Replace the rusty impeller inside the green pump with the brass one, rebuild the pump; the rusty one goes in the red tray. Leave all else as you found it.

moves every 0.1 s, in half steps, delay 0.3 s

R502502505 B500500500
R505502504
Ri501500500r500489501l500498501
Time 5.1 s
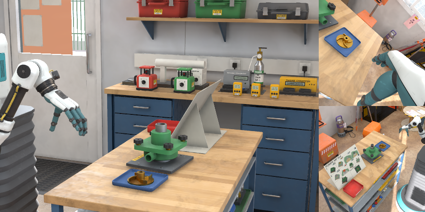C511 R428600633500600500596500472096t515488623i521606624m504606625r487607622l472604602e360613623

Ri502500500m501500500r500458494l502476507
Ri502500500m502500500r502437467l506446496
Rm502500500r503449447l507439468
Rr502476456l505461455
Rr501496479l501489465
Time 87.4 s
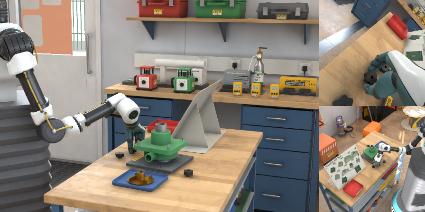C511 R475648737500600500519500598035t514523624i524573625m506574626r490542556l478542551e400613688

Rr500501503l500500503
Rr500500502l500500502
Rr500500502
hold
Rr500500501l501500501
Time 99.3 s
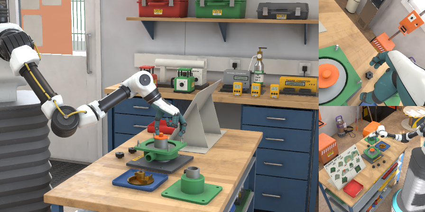C511 R513614686500600500600500498071t515504624i524590625m506590625r490541566l478539560e420597660

R483496557
R492498529
hold
R502500505
hold
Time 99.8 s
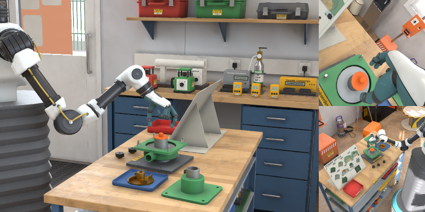C511 R506612706499600500600501498071t515504624i524590625m506590625r490541566l478539560e418605685

hold
hold
hold
R502504505
hold
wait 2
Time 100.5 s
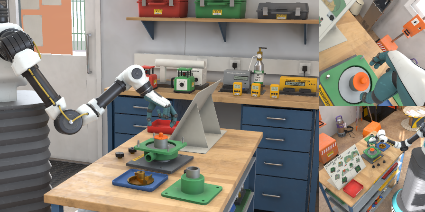C511 R506611706499600500600501498071t515504624i524590625m506590625r490541566l478539560e418605687

R501520503
R501542503
R501558503
R501560503501500498500
R501554504
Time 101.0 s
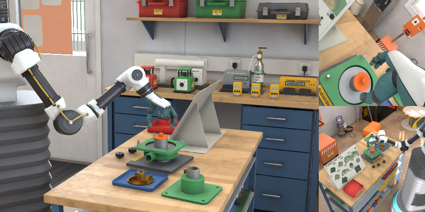C511 R506614706499600500600501498071t515504624i524590625m506590625r490541566l478539560e417605686

R501546504
R501526504
hold
hold
Rt500506500i500493500m500494500
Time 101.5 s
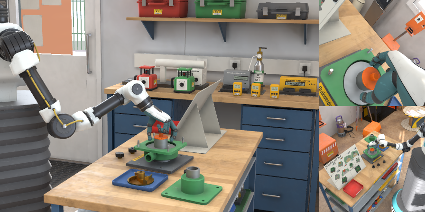C511 R506627706500600500600500498071t515504624i524590625m506590625r490541566l478539560e412608685

Rt500512500i500487500m500488500
Rt500512500i500487500m500488500
Rt500511500i500495500m500490500
Rt500498500i500501500m500501500
Rt501509499i499495500m500495499r500500499l501501499
Rt501521496i499488498m500490497r500500497l501500497
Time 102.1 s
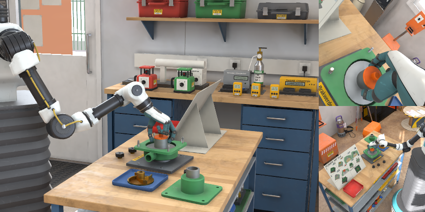C511 R506628706500600500600500498051t515513624i524579625m506580626r490541566l478539560e411609684

Rt502531492i498484497m500484495
Rt502530493r500500497l501500497
Rt502531492i498483497m499483495r500500497l501501497
R503500503
Rr500500497l500500498
Rr500500497l500500498
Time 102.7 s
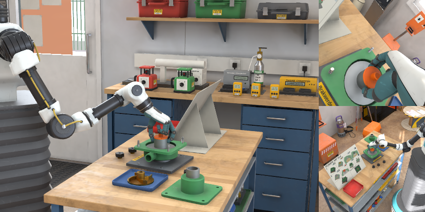C511 R506628706500600500600500498046t515516624i524577625m506578625r490540563l479539556e411609685

hold
Rm501484496r500501497l500501498
hold
Rt502529493i498485497m500485496
Rt502528493r500501499l500501499
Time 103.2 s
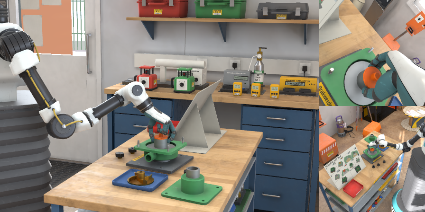C511 R506628706500600500600500498046t515516624i524576625m505577625r490540559l479540553e411608685

Ri498486497m500486496
Rt501527494i499486498r500501499l500501499
R501492504r500501499
R501474504
R501448504
R501422504t502525495i498487498m500487497
R499408516498492499500t502524495i498488498
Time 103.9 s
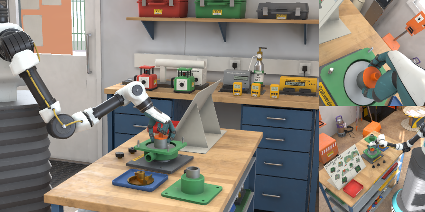C511 R506627706500600500600500498046t515516624i525576626m506578625r490542556l478542551e411608685

R493414540498478499500
R487438569500464500500t502523495m500488497
R481472593500450500500
R477492606500442500500t502524495m500487497
R475502610500440500500t502526494i498487497m499486496
